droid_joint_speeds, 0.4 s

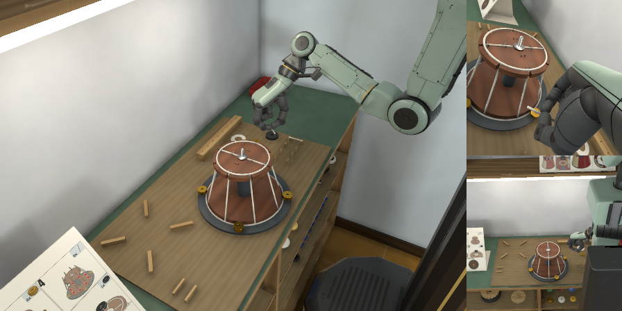R joints 13 -1 111 36 -96 -47, 479 47 160, -13 12 -98, 69 72 0, 0, tips 22 46 128, 25 63 130, 9 54 76, -14 51 68. Torso joints 841. Base. Camera 105 840 779, 42 -65 -63, -86 -51 -5

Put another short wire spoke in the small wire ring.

[-0.38, -0.19, 0.37, -0.41, 0.36, 0.92, 1.00, 0.000, 0.000, 0.000, 0.000, 0.000, 0.000, 0.000, 0.000, 0.000, 0.000, 0.000, 0.000, 0.000, 0.000, 0.000, 0.000]
